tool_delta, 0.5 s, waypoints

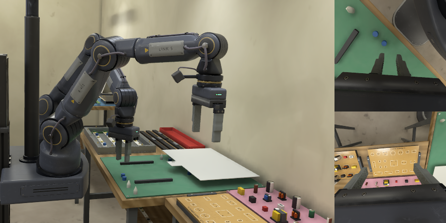R 113 207 1006, 0 100 0, -35 0 94, 110. L -142 399 1396, 0 100 1, -85 -1 53, 28. Base. Camera 465, 1 15 99, 100 -6 0

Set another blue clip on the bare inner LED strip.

R500500500 L520480533501501497500 B500500500
